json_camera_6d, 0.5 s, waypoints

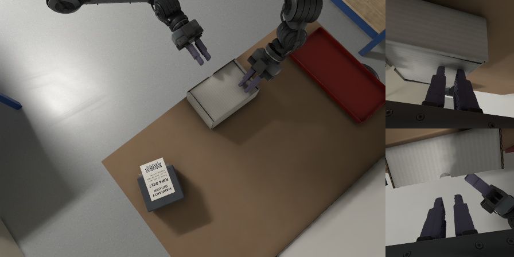R 37 -231 907, 58 82 -1, 81 -57 14, 18. L 175 -141 908, -51 61 61, 65 73 -18, 18. Base. Camera 939, 0 -24 -97
{"right": {"position": [0.037, -0.231, 0.907], "rotation": [-0.109, 0.091, 0.990, 0.809, -0.570, 0.142], "gripper": 0.018}, "left": {"position": [0.175, -0.141, 0.908], "rotation": [0.559, -0.306, 0.771, 0.654, 0.734, -0.183], "gripper": 0.018}, "base": [0.000, 0.000, 0.000]}

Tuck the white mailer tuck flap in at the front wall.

{"right": {"position": [0.008, -0.206, 0.901], "rotation": [-0.262, 0.188, 0.947, 0.799, -0.508, 0.322], "gripper": 0.040}, "left": {"position": [0.165, -0.151, 0.898], "rotation": [0.551, -0.323, 0.769, 0.668, 0.723, -0.175], "gripper": 0.018}, "base": [0.000, 0.000, 0.000]}
